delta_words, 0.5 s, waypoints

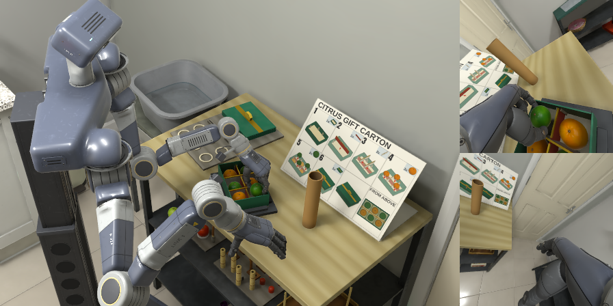R 69 1094 913, 0 100 0, 99 0 15, 96, tips 15 -12 123, 21 106 124, 4 106 125, -13 107 122, -28 104 102. L 99 1363 1412, 4 100 -2, -87 4 49, 25, tips 15 -19 125, 15 -74 125, 7 -45 63, -10 -42 56, -22 -41 51. Base. Camera 2335, 0 65 76, 100 0 0

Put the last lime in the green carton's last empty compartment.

R right 0 tipaway 0 L down 10 tipaway 0 open 1t500501500i500498500m500500500r500500500l500500500 B500500500
